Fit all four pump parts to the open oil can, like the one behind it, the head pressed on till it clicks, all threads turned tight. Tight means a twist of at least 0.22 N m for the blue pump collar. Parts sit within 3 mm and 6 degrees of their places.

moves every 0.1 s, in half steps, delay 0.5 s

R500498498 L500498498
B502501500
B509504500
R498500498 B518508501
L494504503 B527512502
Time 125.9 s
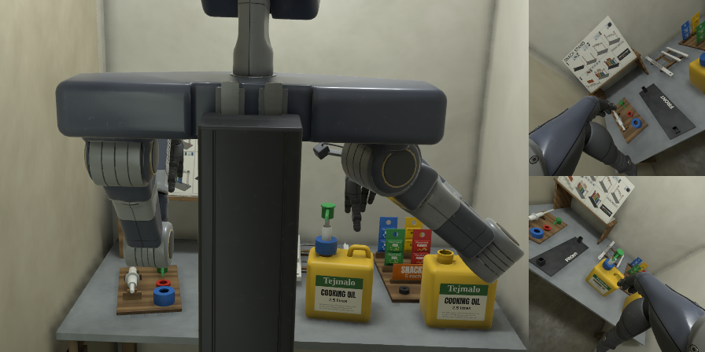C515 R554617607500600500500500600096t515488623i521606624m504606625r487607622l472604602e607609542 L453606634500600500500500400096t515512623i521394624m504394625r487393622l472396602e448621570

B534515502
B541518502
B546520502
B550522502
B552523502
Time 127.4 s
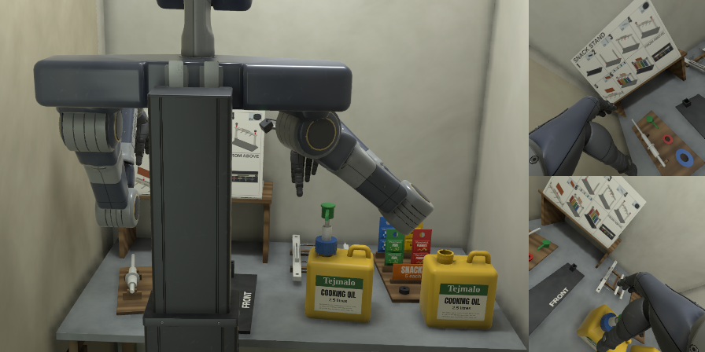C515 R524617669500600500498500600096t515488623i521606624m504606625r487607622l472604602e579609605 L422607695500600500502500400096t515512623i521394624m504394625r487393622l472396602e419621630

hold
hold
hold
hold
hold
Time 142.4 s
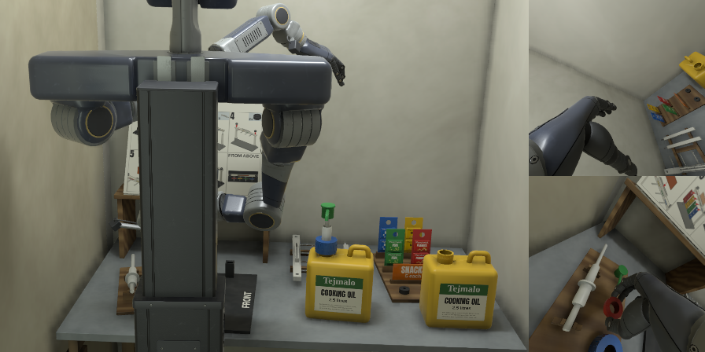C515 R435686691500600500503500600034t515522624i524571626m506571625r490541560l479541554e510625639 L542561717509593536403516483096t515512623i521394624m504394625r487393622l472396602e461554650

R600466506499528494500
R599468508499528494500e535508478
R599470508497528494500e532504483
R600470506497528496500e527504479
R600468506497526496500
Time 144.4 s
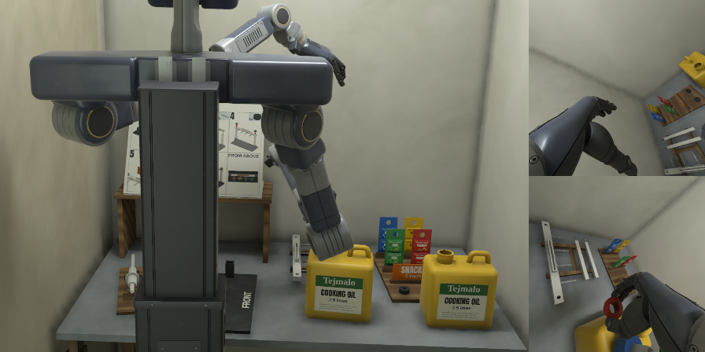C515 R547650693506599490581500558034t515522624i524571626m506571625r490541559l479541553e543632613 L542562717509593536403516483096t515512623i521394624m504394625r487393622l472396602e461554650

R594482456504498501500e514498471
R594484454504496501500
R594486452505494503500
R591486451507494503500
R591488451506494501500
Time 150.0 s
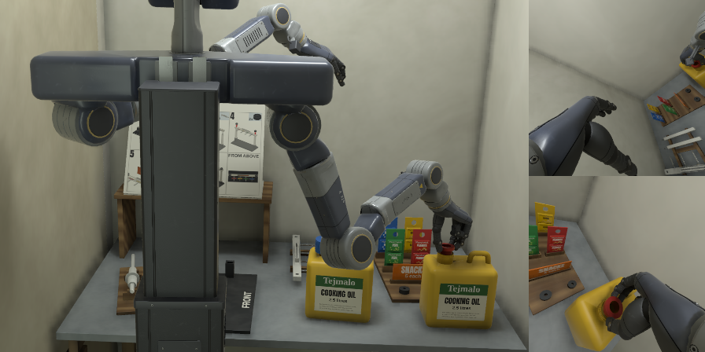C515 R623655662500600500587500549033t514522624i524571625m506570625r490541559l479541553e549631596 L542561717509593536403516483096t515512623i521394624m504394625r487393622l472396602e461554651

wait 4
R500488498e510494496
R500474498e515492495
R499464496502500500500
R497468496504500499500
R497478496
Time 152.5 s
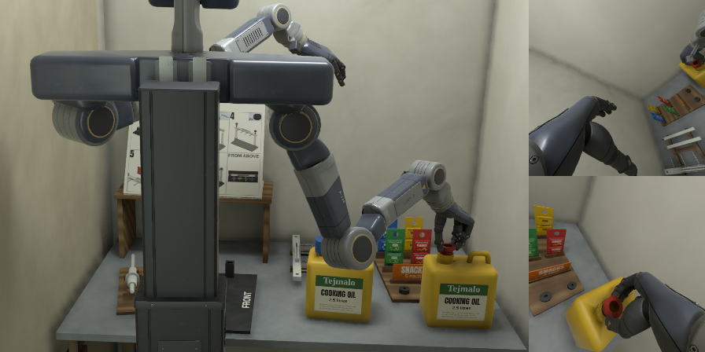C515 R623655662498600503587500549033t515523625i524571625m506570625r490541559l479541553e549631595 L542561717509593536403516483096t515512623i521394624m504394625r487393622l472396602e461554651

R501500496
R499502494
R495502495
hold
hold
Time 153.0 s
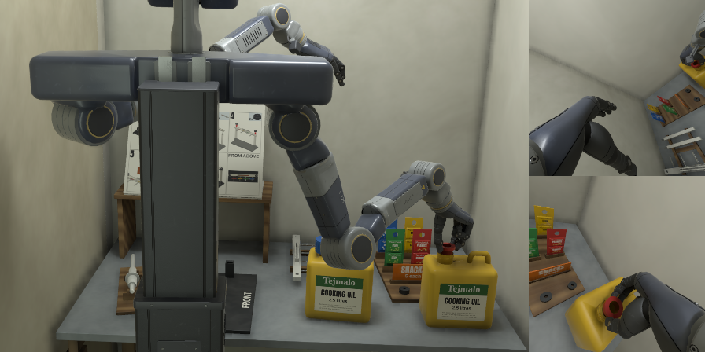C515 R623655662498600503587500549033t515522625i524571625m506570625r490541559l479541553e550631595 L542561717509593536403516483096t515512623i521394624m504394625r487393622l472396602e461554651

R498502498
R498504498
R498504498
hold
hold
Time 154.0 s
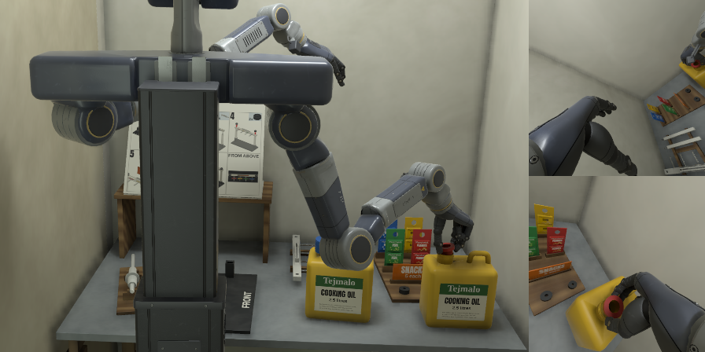C515 R623656662498600502587500549032t516523625i524570625m506569624r490541559l479541553e549631595 L542562717509593536403516483096t515512623i521394624m504394625r487393622l472396602e461554651

R502464500502500512500t500506499i500496499m500498500
R502466498501500518500
R499478496500500514500
hold
hold
hold
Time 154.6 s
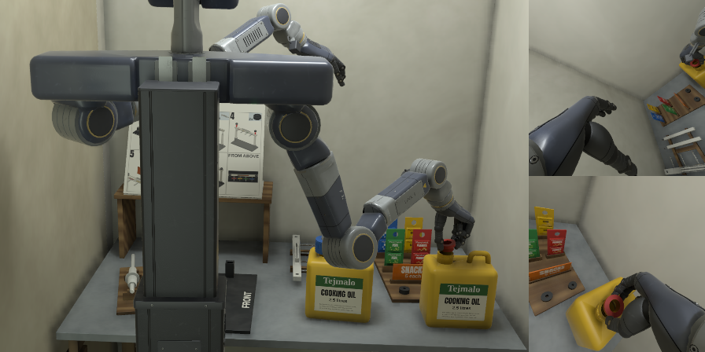C515 R623652662495600503587503549031t516524625i524571625m506569624r490541559l479541553e553629596 L542562717509593536403516483096t515512623i521394624m504394625r487393622l472396602e461554651

R498498498
hold
hold
R498518498491500510500
R498536500484500517500
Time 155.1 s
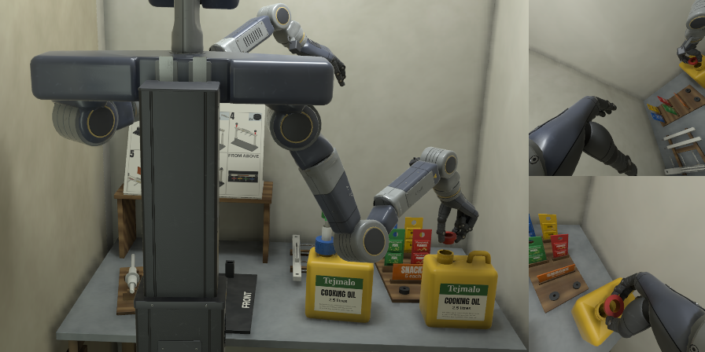C515 R623649662487599503587510549030t515524625i524570625m506568625r490541559l479541553e556627597 L542561717509593536403516483096t515512623i521394624m504394625r487393622l472396602e461554651

R500532500488500512500e524484508
R498522498493500505500
R495510497
hold
R496502499500500502500
R498502500
R500502500
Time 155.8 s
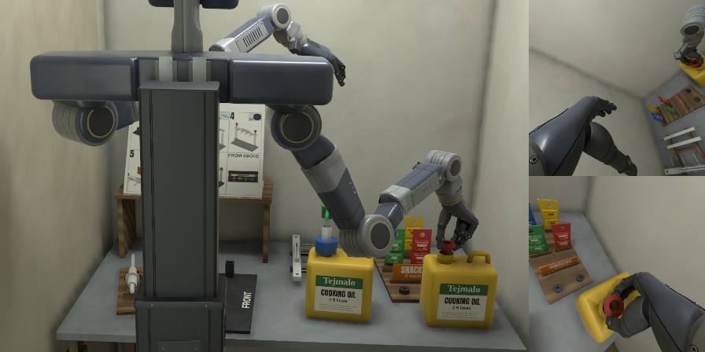C515 R623655662478597494585522547030t515524625i524570625m506568625r490541559l479541553e560625598 L542562717509593536403516483096t515512623i521394624m504394625r487393622l472396602e461554651

R500502498
R499502494t501506499m500502501
hold
R497502494
R495502495
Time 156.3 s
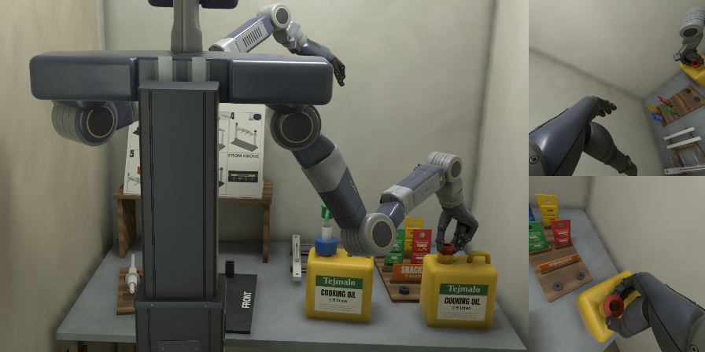C515 R623656662478597494585522547029t515524625i524570625m506566624r490541559l479541553e561624599 L542561717509593536403516483096t515512623i521394624m504394625r487393622l472396602e461554651

R495504497
hold
R498506498
hold
R495506497
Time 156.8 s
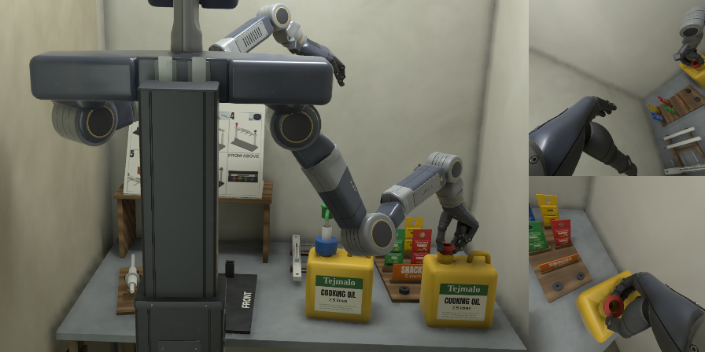C515 R623656662478597494585522547030t515524625i524570625m506567624r490541559l479541553e560625598 L542561717509593536403516483096t515512623i521394624m504394625r487393622l472396602e461554651

hold
hold
hold
hold
R495492497
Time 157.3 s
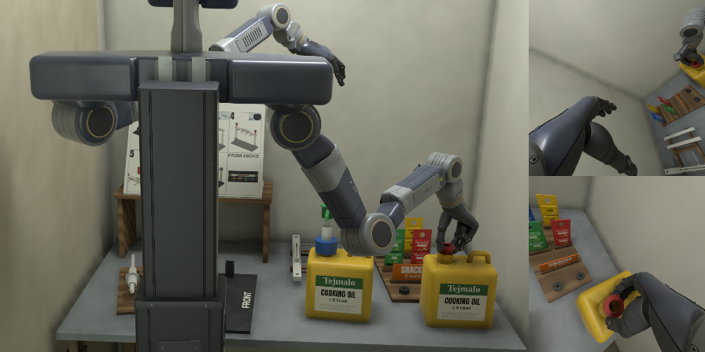C515 R623656662478597494585522547029t515524625i524570625m506566624r490541559l479541553e560625599 L542562717509593536403516483096t515512623i521394624m504394625r487393622l472396602e461554651

R495478497499500504500
R497470496501500508500
R499468496502500510500
R497480496
R497492496500500502500
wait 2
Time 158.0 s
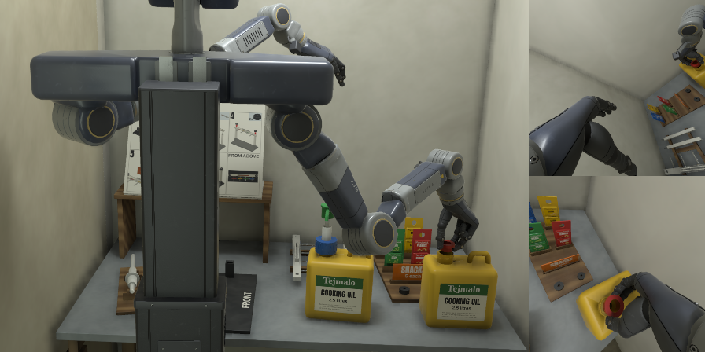C515 R623652662475597494585525547030t515524625i524570625m506568625r490541559l479541553e562623599 L542562717509593536403516483096t515512623i521394624m504394625r487393622l472396602e461554651

hold
hold
hold
R498512498499500496500
R498528500499500492500
R498526500501500492500
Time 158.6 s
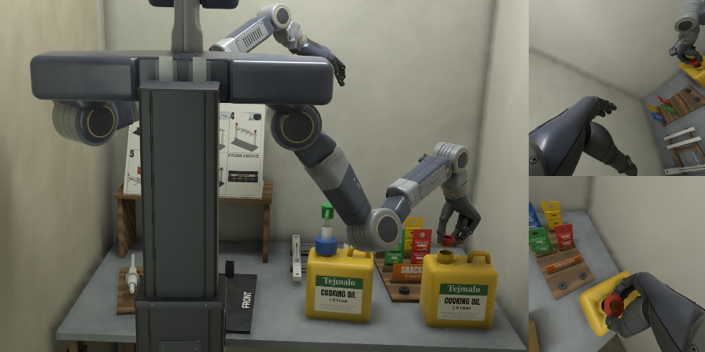C515 R623650661472596494584527547030t515524625i524570625m506568625r490541559l479541553e564622600 L542562717509593536403516483096t515512623i521394624m504394625r487393622l472396602e461554651

R498518498
R497508496500500498500
R495504497
R496502499
R498504500
R500504498
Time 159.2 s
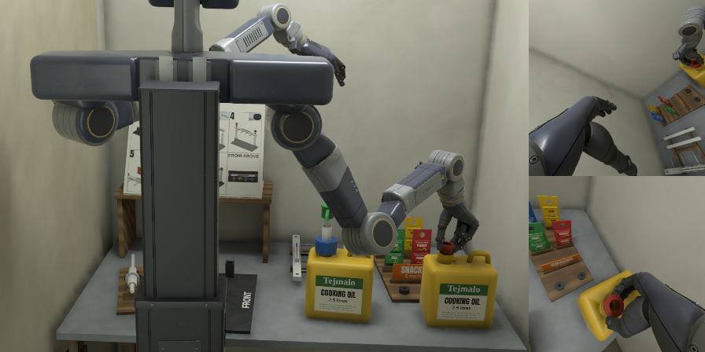C515 R623655662477597494585523547030t515524625i524570625m506568624r490541559l479541553e561624599 L542561717509593536403516483096t515512623i521394624m504394625r487393622l472396602e461554651

R499502496
R499502494
hold
R497502494
R495502495
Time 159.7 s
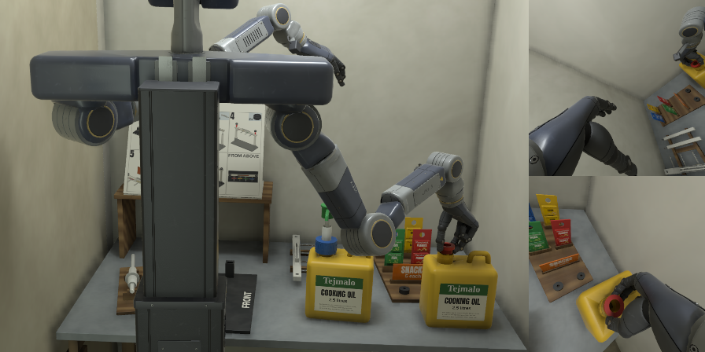C515 R623656662477597494585523547029t515524625i524570625m506567624r490541559l479541553e561624599 L542561717509593536403516483096t515512623i521394624m504394625r487393622l472396602e461554651

R495504497
hold
R495506497
hold
hold
R497506496
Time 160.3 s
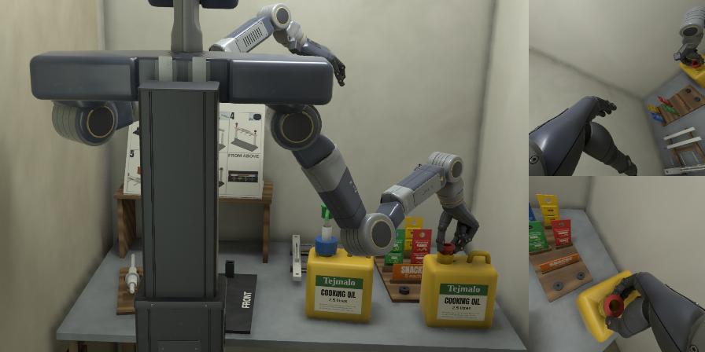C515 R623656662478597494585523547029t515524625i524570625m506567624r490541559l479541553e560625599 L542561717509593536403516483096t515512623i521394624m504394625r487393622l472396602e461554651

hold
R495506497
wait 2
R495492497
R495478497501500504500
R497470496501500508500
R497468496502500510500
R497478496501500508500e518486499
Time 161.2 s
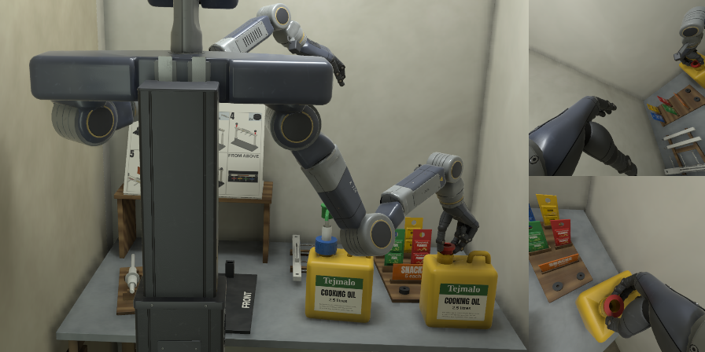C515 R623656662478597494585522547029t515524625i524570625m506567624r490541559l479541553e560625599 L542561717509593536403516483096t515512623i521394624m504394625r487393622l472396602e461554651

hold
hold
hold
hold
hold
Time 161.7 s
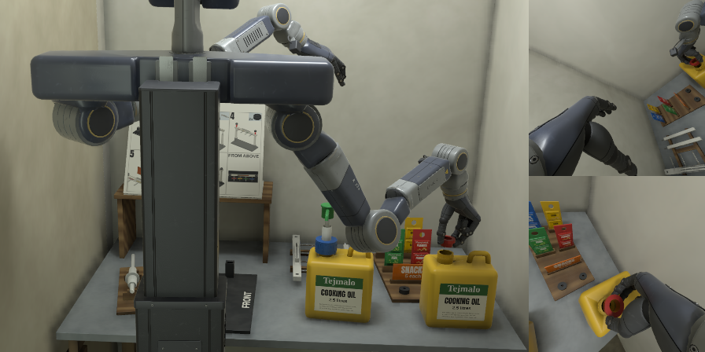C515 R623650661472596495584527547030t515524625i524570625m506568625r490541559l479541553e564622600 L542561717509593536403516483096t515512623i521394624m504394625r487393622l472396602e461554651

R498498498
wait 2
R498514498499500494500
R498530500498500488500
R496528499498500490500
R498518498
R498508498500500498500
hold
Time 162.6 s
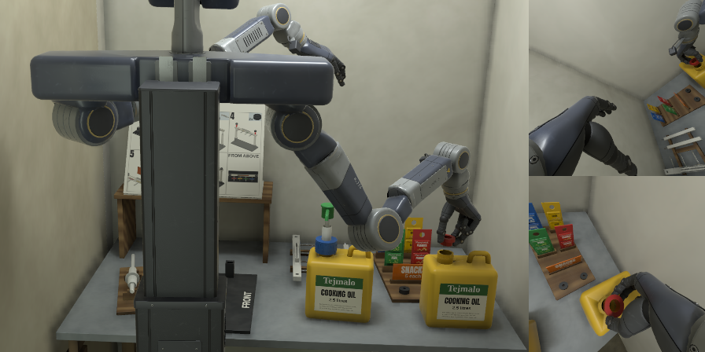C515 R623651661473596494584527547030t515524625i524570625m506568625r490541559l479541553e563622599 L542561717509593536403516483096t515512623i521394624m504394625r487393622l472396602e461554651

R496506499
R498506500
R500506498
hold
R497504494
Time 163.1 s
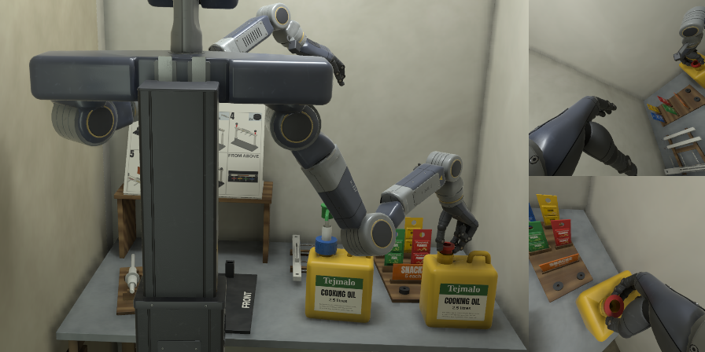C515 R623655662478597494585522547030t515524625i524569625m506568625r490541559l479541553e561625599 L542561717509593536403516483096t515512623i521394624m504394625r487393622l472396602e461554651

R497504492
R495504493
hold
hold
R495506497
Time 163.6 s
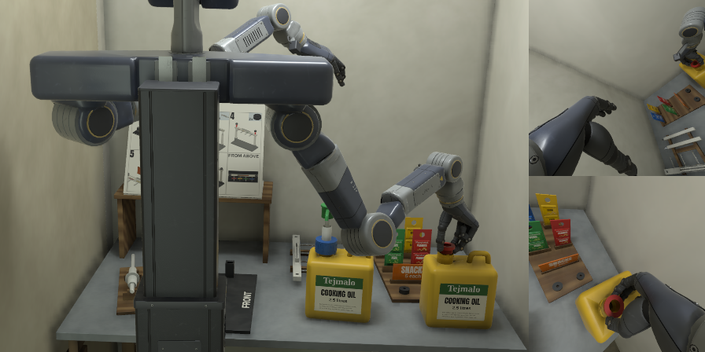C515 R623656662478597494585522547029t515524625i524570625m506567624r490541559l479541553e561624599 L542561717509593536403516483096t515512623i521394624m504394625r487393622l472396602e461554651

hold
R495508497
hold
hold
hold
hold
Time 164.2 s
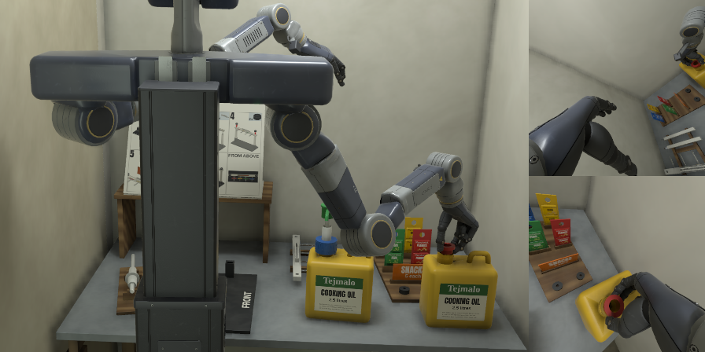C515 R623656662478597494585522547030t515524625i524570625m506567624r490541559l479541553e560625599 L542561717509593536403516483096t515512623i521394624m504394625r487393622l472396602e461554651

Rt501507499i499496500
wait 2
R495494497
R495480497499500506500
R497470496500500510500
R497470496500500512500
R495480497501500508500
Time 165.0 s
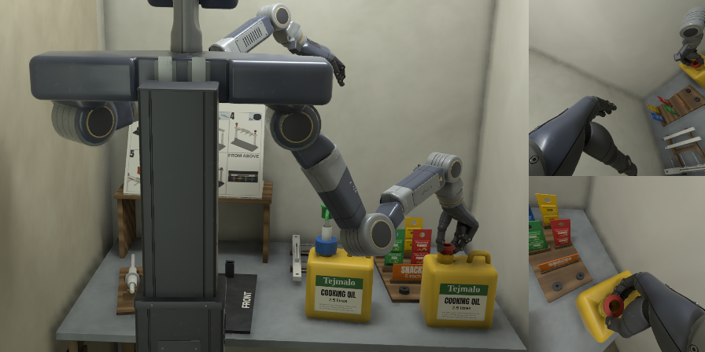C515 R623656662479597494585522547029t515524625i524569625m506567624r490541559l479541553e560625599 L542561717509593536403516483096t515512623i521394624m504394625r487393622l472396602e461554651

hold
hold
hold
hold
hold
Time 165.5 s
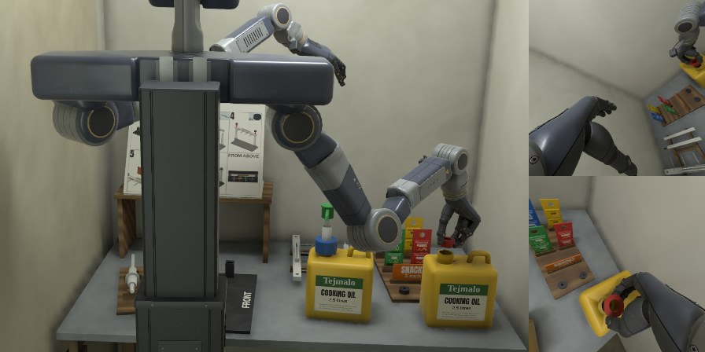C515 R622650661471596493584528547030t515525625i524570626m506568625r490541559l479541553e564622600 L542561717509593536403516483096t515512623i521394624m504394625r487393622l472396602e461554651

hold
R500512498501500496500
R500526500505500493500
R498526498503500493500
R497518496t500506499
R498508498
R496504499
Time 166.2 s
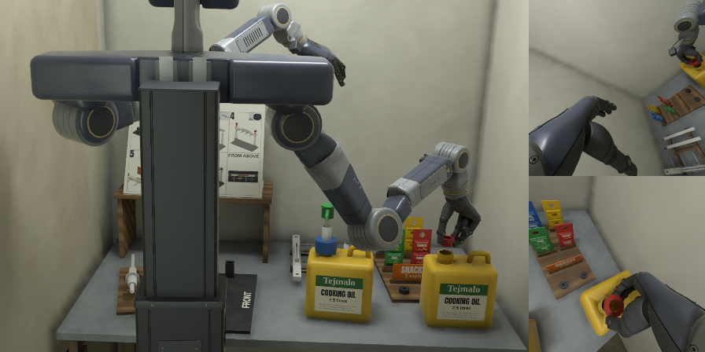C515 R623651661472596494584527547030t515525625i524570626m506568625r490541559l479541553e563622600 L542561717509593536403516483096t515512623i521394624m504394625r487393622l472396602e461554651

hold
R498504500
R500504498
R499504496
hold
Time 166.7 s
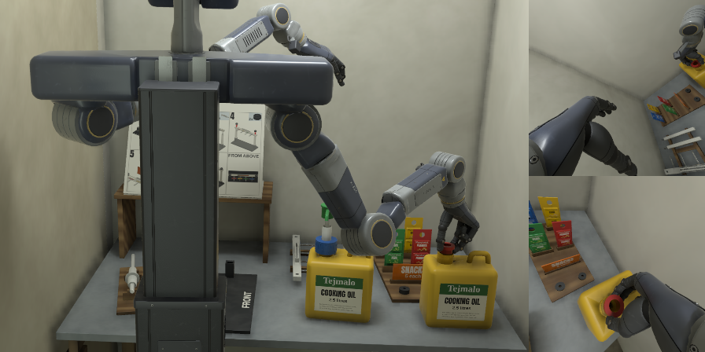C515 R623655662476597495585524548029t515524625i524570626m506567624r490541559l479541553e561624599 L542561717509593536403516483096t515512623i521394624m504394625r487393622l472396602e461554651

R499504494
R497504494
R495504495
hold
R495506497
hold
